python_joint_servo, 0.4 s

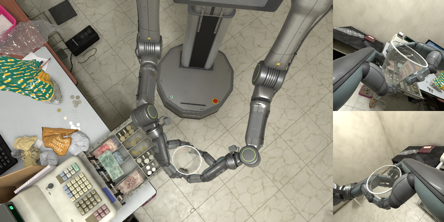R joints 13 0 99 40 -58 29, 660 -68 280, 12 83 -54, 99 -14 1, 86, tips 19 3 148, 25 109 149, 5 107 149, -15 104 145, -33 107 130. L joints 28 -4 65 63 -63 -5, 660 -61 225, -31 -83 -47, -94 35 0, 68, tips 18 -14 148, 25 -101 149, 5 -99 149, -15 -94 145, -32 -106 130. Torso joints 945. Camera 705 -141 1278, -23 -3 -97, -10 99 0
right.servo_j([0.233, 0.007, 1.722, 0.690, -1.011, 0.500])
right.gripper.move(0.086)
right.move_thumb(0.019, 0.003, 0.148)
right.move_index(0.025, 0.109, 0.149)
right.move_middle(0.005, 0.107, 0.149)
right.move_ring(-0.015, 0.104, 0.145)
right.move_little(-0.033, 0.107, 0.130)
left.servo_j([0.491, -0.061, 1.126, 1.101, -1.103, -0.080])
left.gripper.move(0.068)
left.move_thumb(0.018, -0.014, 0.148)
left.move_index(0.025, -0.101, 0.149)
left.move_middle(0.005, -0.099, 0.149)
left.move_ring(-0.015, -0.094, 0.145)
left.move_little(-0.032, -0.106, 0.130)
torso.move(0.945)

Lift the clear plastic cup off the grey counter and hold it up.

right.gripper.move(0.099)
right.move_thumb(0.018, -0.003, 0.148)
right.move_index(0.025, 0.114, 0.149)
right.move_middle(0.005, 0.114, 0.149)
right.move_ring(-0.015, 0.115, 0.145)
right.move_little(-0.033, 0.115, 0.127)
left.gripper.move(0.053)
left.move_thumb(0.019, -0.022, 0.147)
left.move_index(0.025, -0.097, 0.149)
left.move_middle(0.005, -0.095, 0.148)
left.move_little(-0.032, -0.107, 0.130)
